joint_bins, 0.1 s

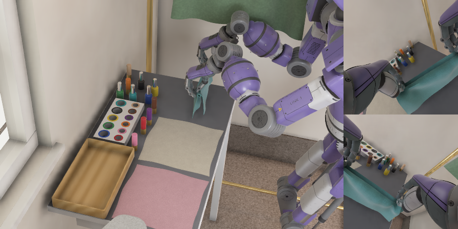R joints 22 16 8 120 12 -90 9, 445 -292 123, 0 -1 -100, 99 -17 0, 0, tips 18 48 121, 23 58 126, 4 53 124, -12 50 122. L joints 57 1 -59 93 6 -89 51, 476 -107 122, 0 0 -100, -98 17 0, 0, tips 18 -48 121, 19 -60 126, 4 -52 124, -12 -50 122. Torso joints 495. Base. Camera 477 1466 1281, 4 -78 -63, -100 -9 4

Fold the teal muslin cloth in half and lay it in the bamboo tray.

128 128 128 128 128 128 128 0 128 128 128 128 128 128 128 128 128 128 128 128 128 128 128 128 128 128 128 0 128 128 128 128 128 128 128 128 128 128 128 128 128 128 128 128
